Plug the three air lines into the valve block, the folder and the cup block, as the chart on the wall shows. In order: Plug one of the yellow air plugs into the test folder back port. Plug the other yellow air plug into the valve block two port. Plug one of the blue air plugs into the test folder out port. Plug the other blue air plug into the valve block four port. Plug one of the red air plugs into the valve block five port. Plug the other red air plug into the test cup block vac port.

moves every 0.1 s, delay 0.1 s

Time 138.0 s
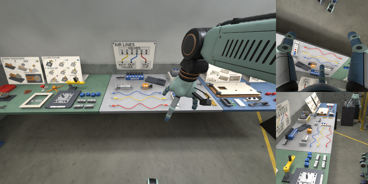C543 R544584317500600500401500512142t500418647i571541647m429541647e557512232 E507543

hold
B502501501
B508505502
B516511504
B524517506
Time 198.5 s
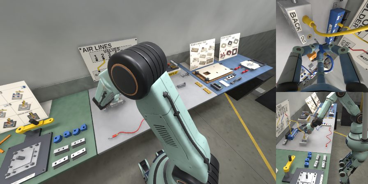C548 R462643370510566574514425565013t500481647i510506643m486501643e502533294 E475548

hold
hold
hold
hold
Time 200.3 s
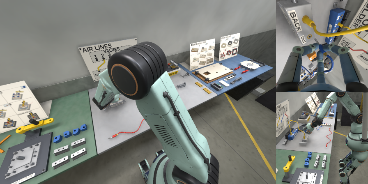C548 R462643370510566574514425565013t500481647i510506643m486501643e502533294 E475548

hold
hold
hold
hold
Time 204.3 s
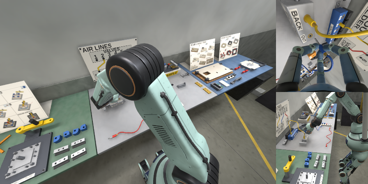C548 R462643370517567572507426567013t500481647i510506643m487501642e500536295 E475548

R499501500497500492500
hold
hold
hold
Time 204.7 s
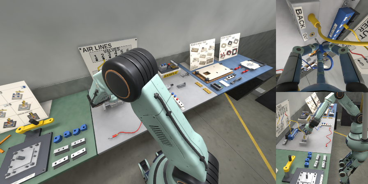C548 R461644370523568570500429570013t500481647i510506643m487501642e498537296 E475548

R500500500
hold
hold
hold
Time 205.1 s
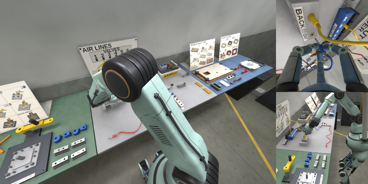C548 R461644370523568570500428570013t500481647i510506643m487501642e498537296 E475548

hold
hold
hold
hold
hold
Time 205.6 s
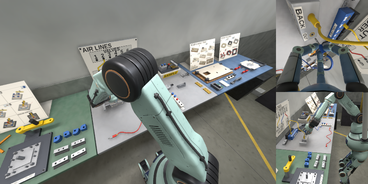C548 R461644370523568570500428570013t500481647i510506643m487501642e498537296 E475548

hold
hold
hold
hold
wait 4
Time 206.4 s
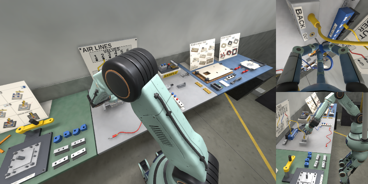C548 R461644370523568570500428570013t500481647i510506643m487501642e498537296 E475548

hold
hold
hold
hold
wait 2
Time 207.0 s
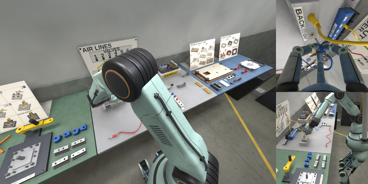C548 R461644370523568570500428570013t500481647i510506643m487501642e498537296 E475548

hold
hold
hold
R500504500
R501509500
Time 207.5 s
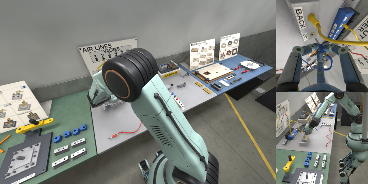C548 R461644370523568570500428570013t500481647i510506643m487501642e498538296 E475548

R501510500
R501508499
R500506499
R500505500
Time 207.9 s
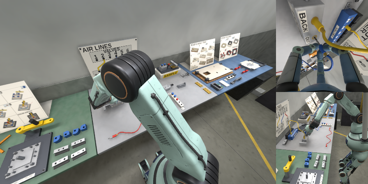C548 R462648370523568570500428570013t500481647i510506643m487501642e496539297 E475548

R500504500
R500503500
R500502500
hold
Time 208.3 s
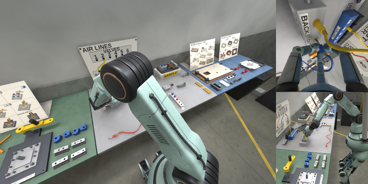C548 R462649370523568570500428570013t500482647i510506643m487501642e496540297 E475548

hold
R500502500
R500504500499500499500
R499505501
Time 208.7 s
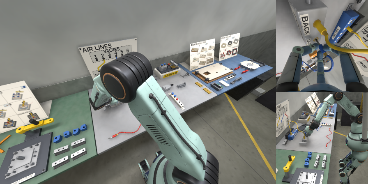C548 R462650370523568569500429570013t500482647i510506643m487501642e495541297 E475548

R499506501
R500507500
R500507500
R500506500
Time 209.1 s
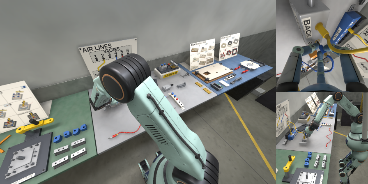C548 R462653370524568569499429570013t500482647i510507643m487501642e494542298 E475548

hold
hold
hold
hold
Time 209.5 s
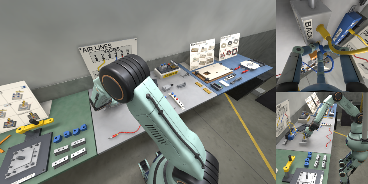C548 R462653370524568569500429570013t500482647i510507643m487501642e494542298 E475548

R500501501496500502500i507502504m495507505
R501499501492500505500i509503504m494509506
R502495502491500507500i509503504m494510506
R502491502491500507500i507502503m498507503
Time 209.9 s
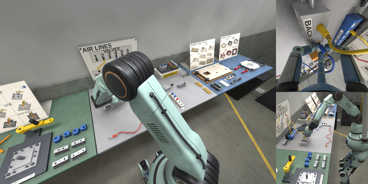C548 R462653370520574564503435576021t500482647i516509647m483508647e496541299 E475548

R502490502490500507500i501500501m501501500
R501492502490500508500i498499499m502498498
R501493502491500508500i496499498
R501493501491500507500
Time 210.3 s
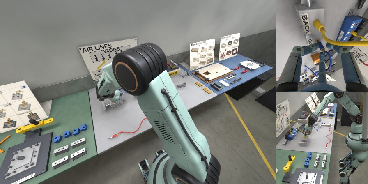C548 R462649370511584553510446584023t500482647i518510648m483510647e503535299 E475548

R501496501494500504500
hold
hold
hold
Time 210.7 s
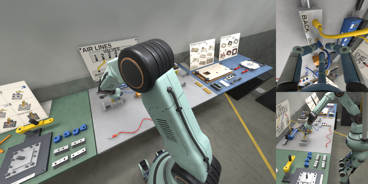C548 R462648371506588547513453587021t500482647i516509647m484509647e507533299 E475548

hold
hold
R500501500t500506500i496497500m504498500
hold
R500501501i496497500m504498500
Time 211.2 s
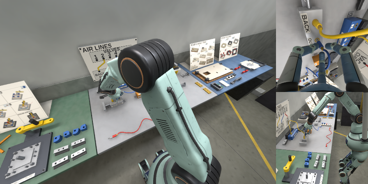C548 R462648371507588547513453587017t500484647i515508647m485508647e507534299 E475548

R500501501t500506500i495498500m505498500
R500503500t500500499i495498500m504498500
R500506500t500500499i495497500m504497500
R500508501i497498499m500499499
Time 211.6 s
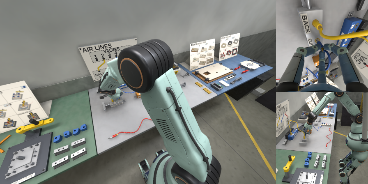C548 R462649371507588547513453587009t500488647i511507647m489507647e506534300 E475548

R501509501t500507498i494496496m506496496
R501512501i492495495m508495495
R501513501t500507498i493495496
R501515501
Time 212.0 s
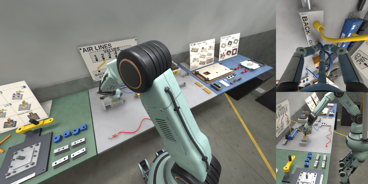C548 R462650371506588547513452587008t500490646i510508646m489508646e505535301 E475548

R501516502m507494497
R501511502
hold
hold
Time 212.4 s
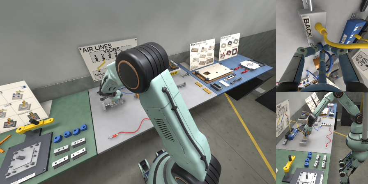C548 R462653371506588547513452587008t500490646i510508646m489508646e505536301 E475548

hold
R501500502
R501495502
R501495502
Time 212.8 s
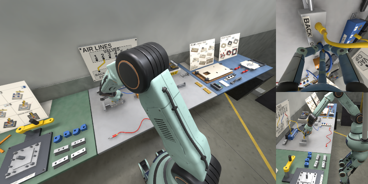C548 R462652370507588547513453587008t500489647i510507647m489507647e505535301 E475548

hold
Rt500509495i491496495m508496495
Rt500510495i490495494m510495495
Rt500511495i489495494m511495494
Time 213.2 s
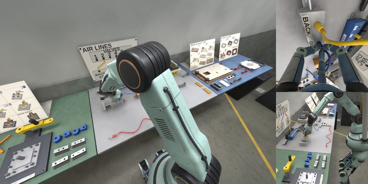C548 R462652371507588546513453587007t500487647i510505647m490505646e506535301 E475548

Rt500512494i488494493m512494493
R500497500i487494492m512494493
R500495500t500513494i486493492m513493492
Rt500514493i485493491m514493491
